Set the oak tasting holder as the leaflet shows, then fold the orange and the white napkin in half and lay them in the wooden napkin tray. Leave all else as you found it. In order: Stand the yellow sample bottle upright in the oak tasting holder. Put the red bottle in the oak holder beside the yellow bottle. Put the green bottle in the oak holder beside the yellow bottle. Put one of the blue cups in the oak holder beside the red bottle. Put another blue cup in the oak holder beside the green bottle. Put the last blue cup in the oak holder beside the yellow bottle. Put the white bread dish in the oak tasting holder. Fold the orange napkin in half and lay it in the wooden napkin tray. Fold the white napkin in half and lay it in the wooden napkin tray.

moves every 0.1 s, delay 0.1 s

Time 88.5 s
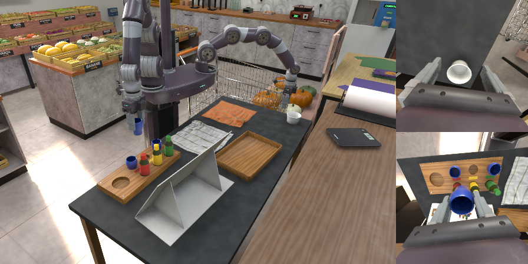C532 R441645495500600499547501588053e445529529 L645680620500600500547500588094e590578622

B501530469
B501521479
B501511489
hold
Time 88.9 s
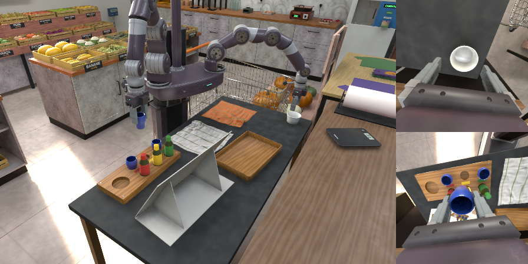C532 R442645505500600499554501584053e448529540 L656680614500600500554500584094e602578619

hold
hold
hold
hold
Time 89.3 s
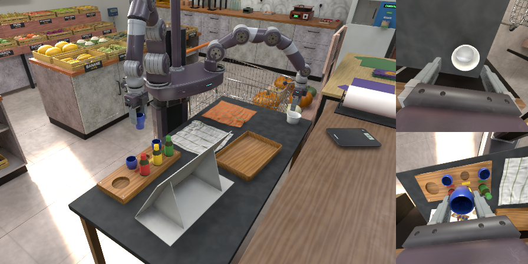C532 R441646505500600499554500584053e449529541 L655679613500600500555500584094e603578619

hold
hold
hold
R499510502
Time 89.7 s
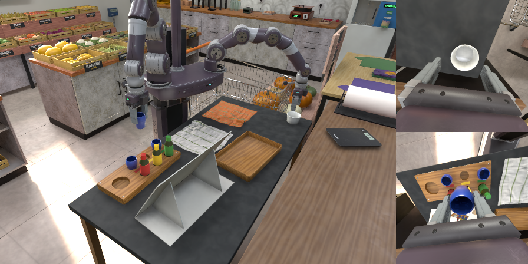C532 R441645505500600499554501584053e449529541 L656680613500600500555500584094e603578619

R500521503
R501532504
R501540504500501500500
R500543503
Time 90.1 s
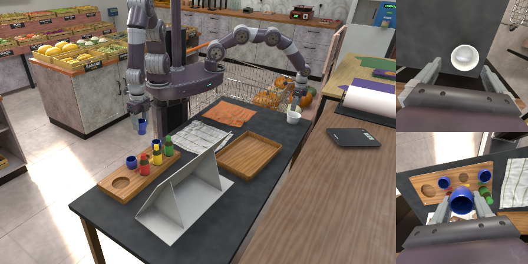C532 R442656507500600500554500584053e448533534 L656680613500600500555500584094e603578619

R500541503
R500537502
R499534502
R499532501e496529476
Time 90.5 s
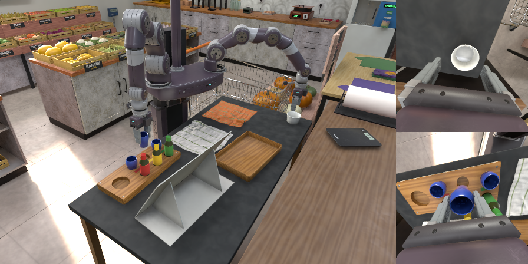C532 R442674507500600500555500584053e445546520 L656680613500600500555500584094e603578619

R499529501e496527477
R500525501
R499520500
R499511501
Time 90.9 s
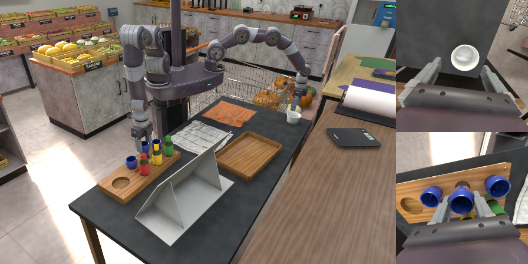C532 R442686507500600500555500584053e443558510 L656680613500600500555500584094e603578619

hold
hold
hold
R499500502
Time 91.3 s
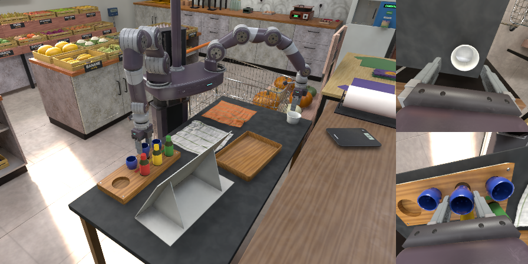C532 R442688508500600500555500584053e442561509 L656680613500600500555500584094e603578619

R499502503
R499506503
R499509502
R499510501
